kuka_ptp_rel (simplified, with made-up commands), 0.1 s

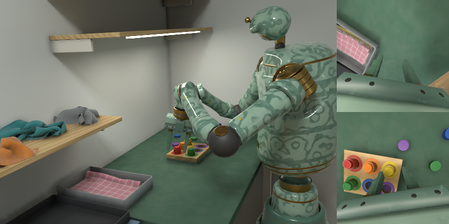R joints 30 28 -23 121 92 -147 94, 454 -227 81, 25 1 -97, 3 -100 0, 48. L joints 65 36 -57 117 110 -136 26, 470 164 151, 21 0 -98, -98 0 -21, 51. Torso joints 310. Base. Camera 331 1336 579, 13 -96 -24, -99 -12 -5

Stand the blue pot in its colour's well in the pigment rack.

R: PTP_REL {A1 0.63, A2 3.39, A3 0.22, A4 -0.03, A5 0.86, A6 2.72, A7 -0.87}
R: GRIP(50.5)
L: PTP_REL {A1 -0.10, A2 -0.04, A3 0.04, A4 -0.07, A5 -0.11, A6 0.03, A7 -0.10}
